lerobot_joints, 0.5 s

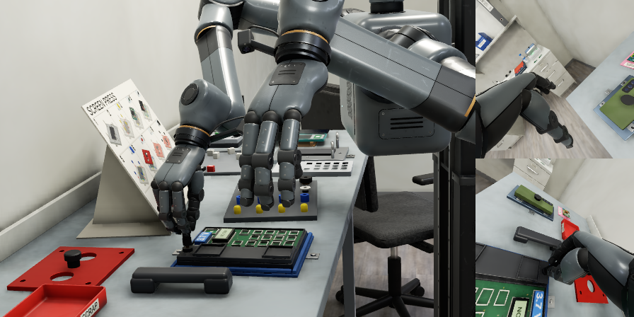R joints 108 25 -107 110 54 -31 75, 435 209 75, -2 2 -100, 53 85 0, 4, tips 17 36 123, 24 57 125, 6 56 125, -13 42 56. L joints -42 61 64 134 53 -105 61, 283 597 248, -2 2 -100, -39 -92 -1, 96, tips 17 13 122, 29 -106 123, 6 -107 125, -18 -107 121. Torso joints 639. Base. Camera 297 1381 460, 4 -97 -23, -100 -2 -6
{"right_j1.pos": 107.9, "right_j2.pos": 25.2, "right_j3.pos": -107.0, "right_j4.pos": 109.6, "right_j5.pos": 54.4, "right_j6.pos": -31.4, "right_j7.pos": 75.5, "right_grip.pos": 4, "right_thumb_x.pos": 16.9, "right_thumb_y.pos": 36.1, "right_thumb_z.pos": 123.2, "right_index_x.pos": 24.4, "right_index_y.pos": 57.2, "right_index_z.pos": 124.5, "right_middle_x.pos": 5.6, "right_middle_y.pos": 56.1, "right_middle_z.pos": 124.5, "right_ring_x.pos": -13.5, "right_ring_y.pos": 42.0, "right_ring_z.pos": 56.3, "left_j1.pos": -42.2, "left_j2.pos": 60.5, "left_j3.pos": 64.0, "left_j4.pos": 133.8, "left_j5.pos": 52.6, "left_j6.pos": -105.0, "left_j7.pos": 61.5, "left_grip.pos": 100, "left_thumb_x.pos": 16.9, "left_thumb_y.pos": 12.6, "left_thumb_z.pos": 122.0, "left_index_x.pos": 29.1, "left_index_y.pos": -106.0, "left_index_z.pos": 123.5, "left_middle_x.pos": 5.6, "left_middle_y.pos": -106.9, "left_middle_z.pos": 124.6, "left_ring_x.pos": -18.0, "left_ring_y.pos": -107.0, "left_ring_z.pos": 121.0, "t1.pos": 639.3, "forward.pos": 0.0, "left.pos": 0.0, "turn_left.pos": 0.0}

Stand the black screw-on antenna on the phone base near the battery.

{"right_j1.pos": 108.2, "right_j2.pos": 24.7, "right_j3.pos": -107.9, "right_j4.pos": 109.1, "right_j5.pos": 53.7, "right_j6.pos": -30.6, "right_j7.pos": 76.4, "right_grip.pos": 0, "right_thumb_x.pos": 18.8, "right_thumb_y.pos": 53.2, "right_thumb_z.pos": 116.8, "right_index_x.pos": 23.5, "right_index_y.pos": 47.8, "right_index_z.pos": 121.5, "right_middle_x.pos": 5.6, "right_middle_y.pos": 48.2, "right_middle_z.pos": 120.7, "right_ring_x.pos": -13.4, "right_ring_y.pos": 42.1, "right_ring_z.pos": 56.2, "left_j1.pos": -42.1, "left_j2.pos": 60.8, "left_j3.pos": 64.0, "left_j4.pos": 133.6, "left_j5.pos": 52.7, "left_j6.pos": -105.0, "left_j7.pos": 61.5, "left_grip.pos": 100, "left_thumb_x.pos": 16.8, "left_thumb_y.pos": 12.6, "left_thumb_z.pos": 122.0, "left_index_x.pos": 29.1, "left_index_y.pos": -106.0, "left_index_z.pos": 123.5, "left_middle_x.pos": 5.6, "left_middle_y.pos": -106.9, "left_middle_z.pos": 124.6, "left_ring_x.pos": -18.0, "left_ring_y.pos": -107.0, "left_ring_z.pos": 121.0, "t1.pos": 638.1, "forward.pos": 0.0, "left.pos": 0.0, "turn_left.pos": 0.0}
